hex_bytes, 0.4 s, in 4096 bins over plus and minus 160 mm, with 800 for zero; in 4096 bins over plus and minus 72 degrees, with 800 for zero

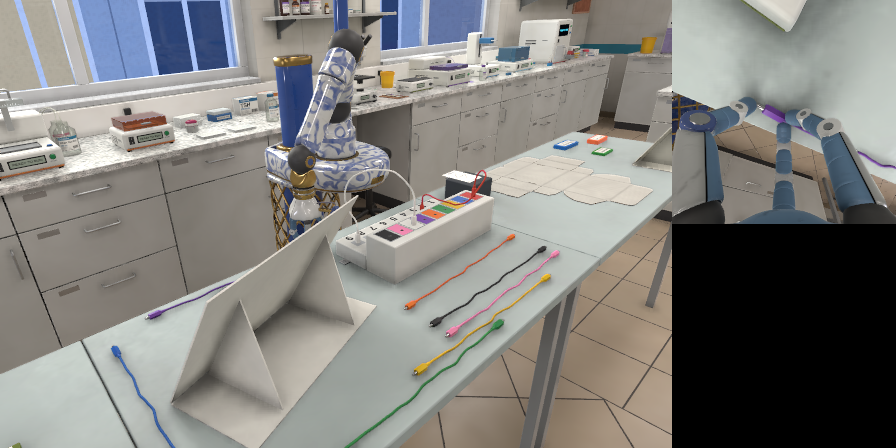R -107 576 1095, -1 100 -1, -75 -2 -66, 27, tips 0 -44 147, 9 5 147, -8 5 147. Base. Camera 593, -2 42 91, 100 4 0

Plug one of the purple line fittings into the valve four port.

800800800800800800ED68008008007987D17DC84B7EA7E8800800800
